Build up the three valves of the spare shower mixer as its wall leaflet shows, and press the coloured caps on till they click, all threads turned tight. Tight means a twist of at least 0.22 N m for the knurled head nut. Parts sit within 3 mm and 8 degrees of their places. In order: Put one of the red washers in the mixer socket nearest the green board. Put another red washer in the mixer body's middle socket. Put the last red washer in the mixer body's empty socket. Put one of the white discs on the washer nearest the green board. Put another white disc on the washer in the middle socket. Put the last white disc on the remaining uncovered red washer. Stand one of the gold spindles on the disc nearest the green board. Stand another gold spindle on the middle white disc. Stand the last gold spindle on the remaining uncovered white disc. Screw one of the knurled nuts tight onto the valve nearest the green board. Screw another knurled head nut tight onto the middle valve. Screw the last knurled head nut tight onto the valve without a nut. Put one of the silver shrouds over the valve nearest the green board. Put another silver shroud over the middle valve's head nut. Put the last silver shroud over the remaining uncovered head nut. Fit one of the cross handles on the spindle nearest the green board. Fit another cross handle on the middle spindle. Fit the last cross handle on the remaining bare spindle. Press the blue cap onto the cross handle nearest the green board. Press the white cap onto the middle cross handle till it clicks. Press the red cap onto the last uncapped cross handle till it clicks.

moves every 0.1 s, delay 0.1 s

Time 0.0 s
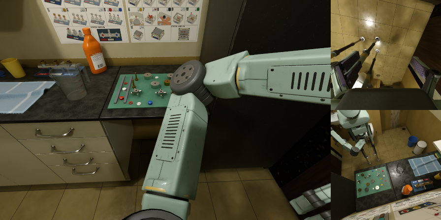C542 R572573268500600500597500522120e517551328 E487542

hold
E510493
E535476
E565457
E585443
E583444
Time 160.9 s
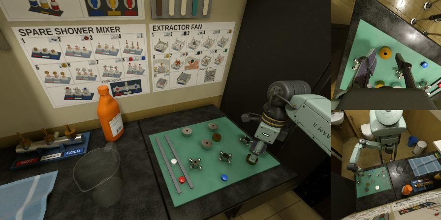C535 R582609337500600499434499425051e583561248 E487534

hold
hold
R500503500
R501507501
R501513501
R500516500
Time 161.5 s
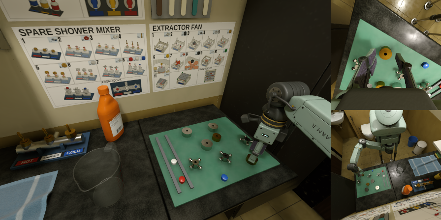C535 R583610338500600500434500425051e583562248 E487534

R500515499
R501510500501500500500
R500505500
R500503500
hold
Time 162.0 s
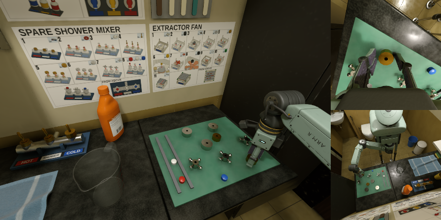C535 R583616338500600500434500425051e584565247 E487534

hold
R500500500500500500475
hold
hold
hold
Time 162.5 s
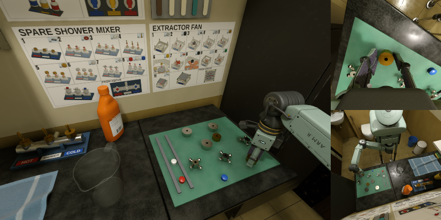C535 R583617338500600500434500425042e584565247 E487534

hold
hold
hold
hold
hold
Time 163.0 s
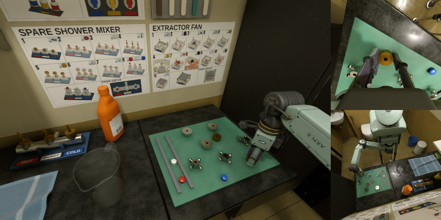C535 R583617338500600500434500425036e584565247 E487534

hold
R498494500
R495486500
R486477502500497500500
R475471503500493500500
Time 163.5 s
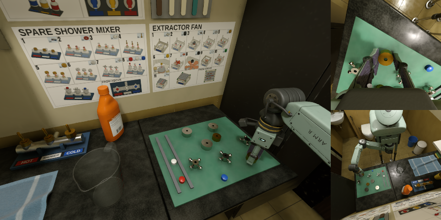C535 R580611338500600501435500424036e584562248 E487534

R464470504500487500500
R457471505500483500500
R452473505499481500500
R451475504499481500500
R451477505500481501500
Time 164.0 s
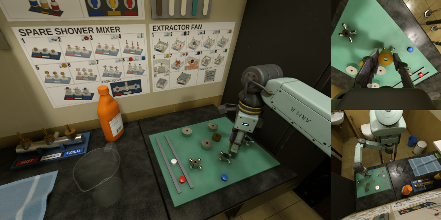C535 R557596340501600500461500408036e581554255 E487534

R451478505500481501500
R450480504500481501500
R450481504499482501500
R450482504499482500500
R449484504500481500500
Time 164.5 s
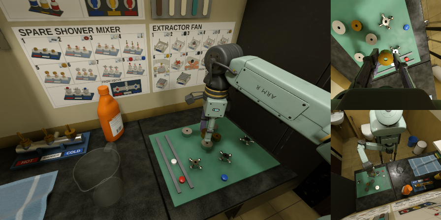C535 R530585342500600500495500400036e576549268 E487534

R447484503500481501500
R448486503500482501500e485497534
R447488503500481501500
R446490503500481500500
R446491502500481500500
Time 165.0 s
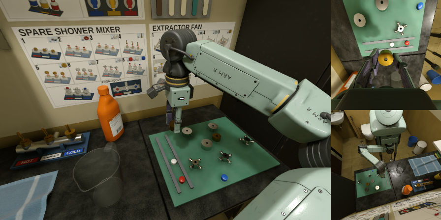C535 R501578344500600500530500405036e566545287 E487534

R447493502500481501500e474498536
R447495502500482501500e471501537
R446496502500481501500
R446498502501481500500
R445499502501481501500
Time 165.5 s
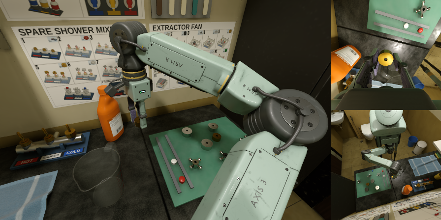C535 R475575344500600499559499419036e553544302 E487534

R446500502500482501500
R445501503500481501500
R445502504501481500500
R445503504501481500500
R446504504500482501500
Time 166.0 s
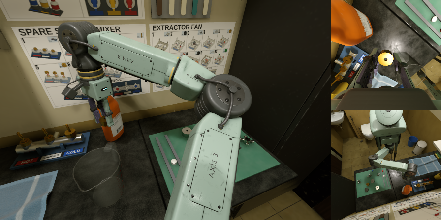C535 R446576346501600500583499444036e530543318 E487534

R446506505500482501500
R447507506501481501500
R446508505501481501500
R447508506501482501500
R447509507501481501500
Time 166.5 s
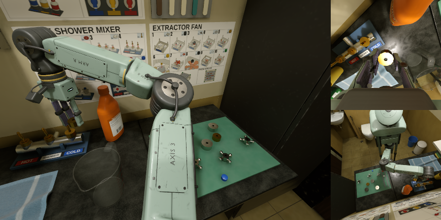C535 R416579348500600499597499476036e502545326 E487534

R446511507501481500500e447505499
R447512507501481500500e447503494
R452511507501483501500e452505492
R459510507501485501500e458508492
R471509506501490501500
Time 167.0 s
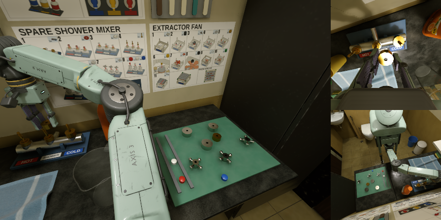C535 R387586351501600499599499512036e469550324 E487534

R484509503501495501500
R494510502500498501500
R498509501
R500506501
hold
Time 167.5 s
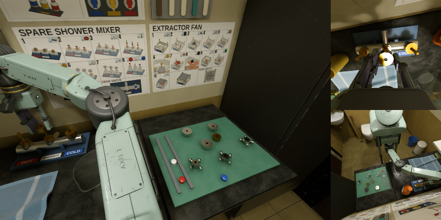C535 R382590352500600500598500517036e465553324 E487534

hold
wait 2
R501502500
R501505500
R500507500
R500508500
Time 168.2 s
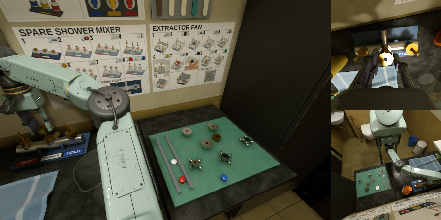C535 R383591352500600500599500517036e466553324 E487534

R500511500
R501514501
R501514501
R500511500
R500508499
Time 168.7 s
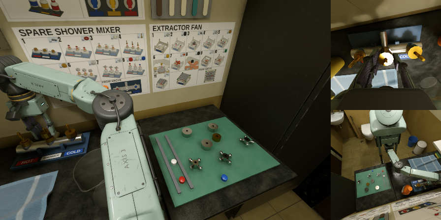C535 R383598352500600500599500517036e467557326 E487534

R500505499
R500502500
hold
R500500500
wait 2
R500502500
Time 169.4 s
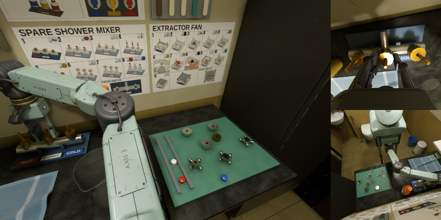C535 R383600352500600500599500517036e468557326 E487534

R500503500500502500500
R500503500500515500500
R500502501500529500500
R500502501500540500500
R500502501500548500500
